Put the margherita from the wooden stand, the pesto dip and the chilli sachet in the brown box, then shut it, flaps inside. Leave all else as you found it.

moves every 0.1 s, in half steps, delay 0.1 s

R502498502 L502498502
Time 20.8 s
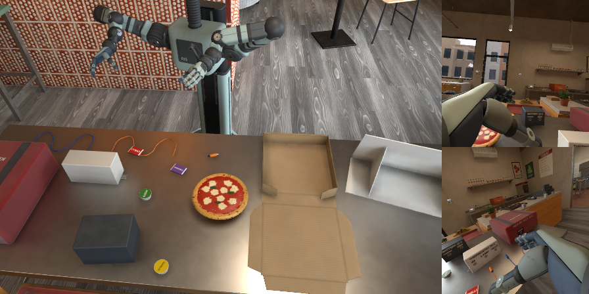C544 R365685562536547419408503461081t513490603i518589604m503590605r489590602e341667667 L455675518421539452470543585081t513510603i518411604m503411605r489410602e546647568

R502494502 L502494502
R502484502e500486498 L502484502e498486498
R502470502e500470500 L502470502e498470498
R500458502e500458500 L500458504e498458498
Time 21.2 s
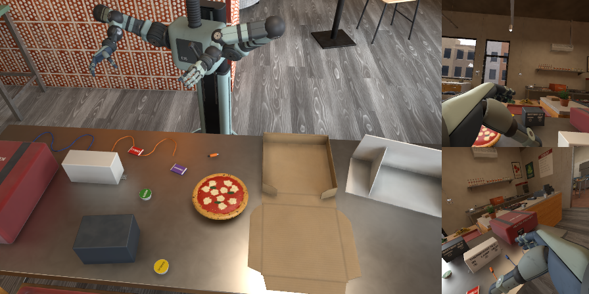C544 R365683562536547419408503461081t513490603i518589604m503590605r489590602e341666667 L455672518421539452470543585081t513510603i518411604m503411605r489410602e547646568

R502446502e502452500 L500448504e500454502
R502446502e502452498 L502446502e500456502
R502450502e500454498 L502450502e500456500
R502454502e500456498 L502454502e500456498
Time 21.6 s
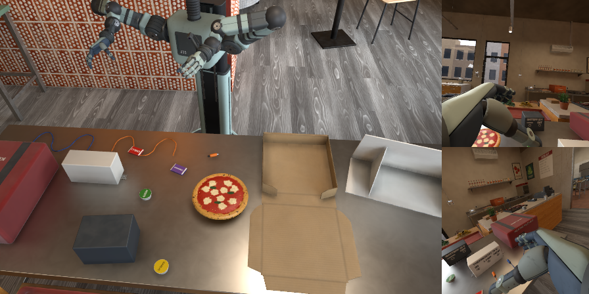C544 R365673562536547419408503461081t513490603i518589604m503590605r489590602e341656667 L455662518421539452470543585081t513510603i518411604m503411605r489410602e547637569

R502456502e500456500 L500458502e498456498
R502458502e500458500 L500458502e498458498
R502458502e500460500 L502458504e500460498
R502458502e500458500 L502456504e500460498
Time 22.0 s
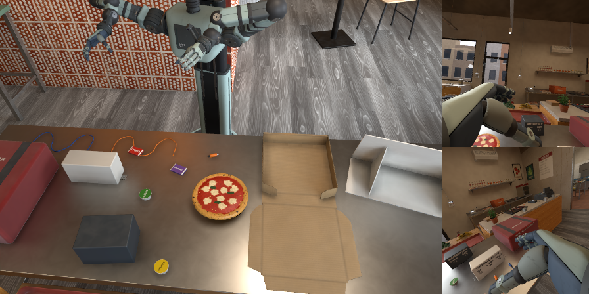C544 R365662562536547419408503461081t513490603i518589604m503590605r489590602e341645667 L455652518421539452470543585081t513510603i518411604m503411605r489410602e547625569

R502458502e500458500 L502460502e500460498
R502456502e500458498 L502458502e500458498
R500460502e498460498 L502460502e498458498
R500468502e498464500 L502468502e498460494
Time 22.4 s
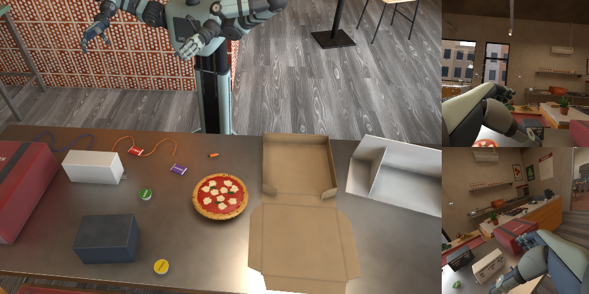C544 R365654562536547419408503461081t513490603i518589604m503590605r489590602e341636667 L455643518421539452470543585081t513510603i518411604m503411605r489410602e547617568

R502482504e498476500 L500482502e498476494
hold
hold
hold
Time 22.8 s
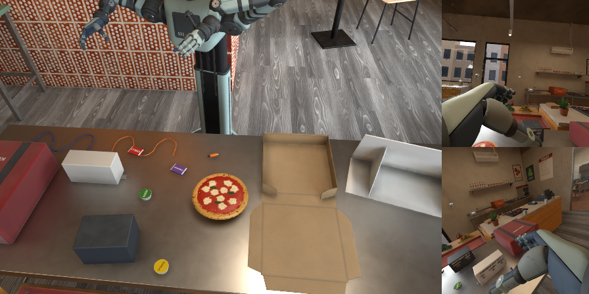C544 R365652562536547419408503461081t513490603i518589604m503590605r489590602e341633667 L455642518421539452470543585081t513510603i518411604m503411605r489410602e546613568

hold
hold
B501502500
B504508500
R502498500 B508517501
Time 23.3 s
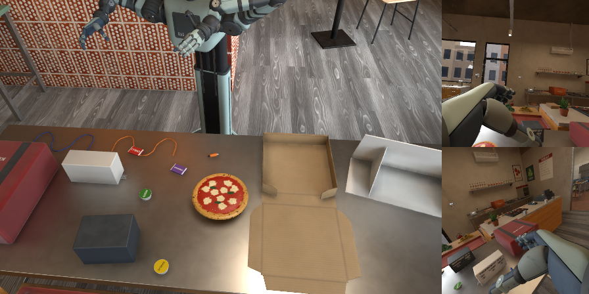C544 R366652561536547419408503461081t513490603i518589604m503590605r489590602e342633666 L455641518421539452470544585081t513510603i518411604m503411605r489410602e547614567

B512525502
B515533502
L512502495 B518540503
B521547503
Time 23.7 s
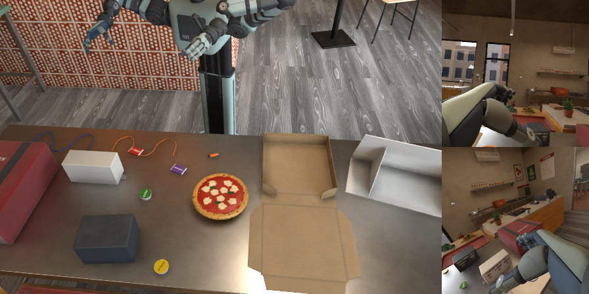C544 R374652552536547420408503460081t513490603i518589604m503590605r489590602e348633658 L464641508422539452469543585081t513510603i518411604m503411605r489410602e554614560

B525553503
B527558503
B528561504
B530564504
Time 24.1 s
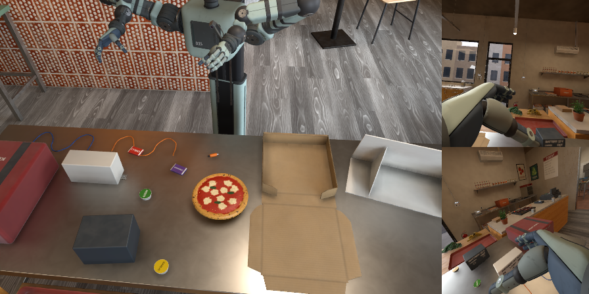C544 R391652533537547420409503460081t513490603i518589604m503590605r489590602e364633640 L482641490422539451469543584081t513510603i518411604m503411605r489410602e571614544

B531566504
B531566504
B530566504
B529564504
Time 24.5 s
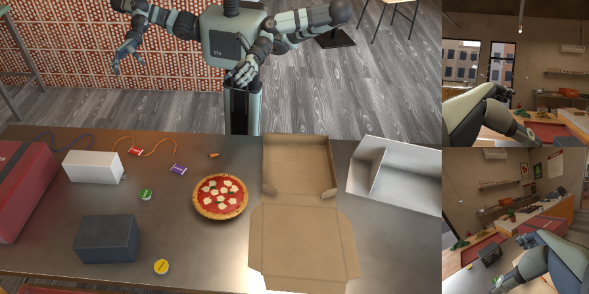C544 R416652506538547420409503458081t513490603i518589604m503590605r489590602e389634611 L507642465423539450467543584081t513510603i518411604m503411605r489410602e597614517

B528562504
B526557504
B524553503
B522546503
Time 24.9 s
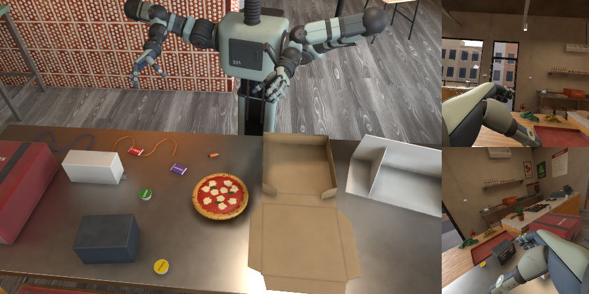C544 R436652485539547421410503457081t513490603i518589604m503590605r489590602e408634590 L528642445423539449467543584081t513510603i518411604m503411605r489410602e617614499

B519540503
B515533502
B511525501
B508516501
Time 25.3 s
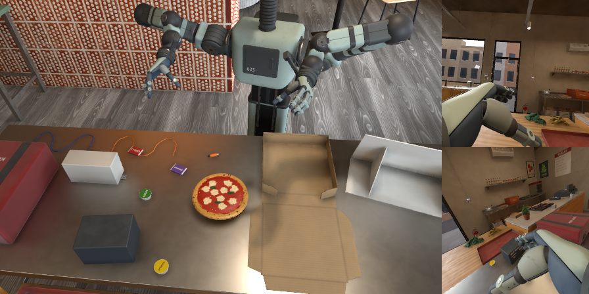C544 R447652474539547421410503457081t513490603i518589604m503590605r489590602e417634580 L539642434423539449466543584081t513510603i518411604m503411605r489410602e626613490

B504508501
hold
hold
hold
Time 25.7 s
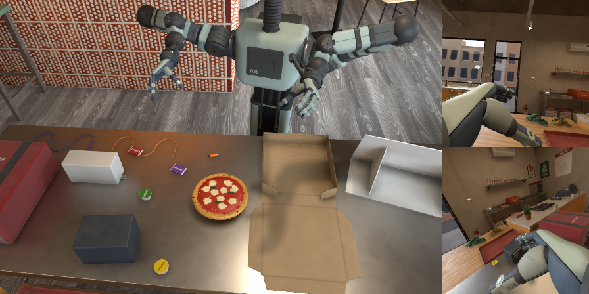C544 R449652472540547421410503457081t513490603i518589604m503590605r489590602e420634576 L541641432424539449466543584081t513510603i518411604m503411605r489410602e630613487

hold
hold
hold
hold
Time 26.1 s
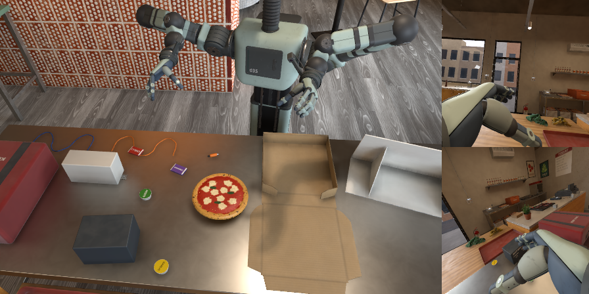C544 R449652472540547421410503457081t513490603i518589604m503590605r489590602e420633576 L541641432424539449466543584081t513510603i518411604m503411605r489410602e630614487

hold
R502502502502500498500t500501500i500499500m500499500r500499500 L500504502504500500500t500499500i500501500m500501500r500501500
R502508498504500496500t500504501i500496501m500496500r500496500 L500510500508500502500t500496501i500504501m500504500r500504500
R504518492508500494500t500507501i500493501m500492500r500493500 L498520496514498501500t500493501i500507501m500508500r500508500
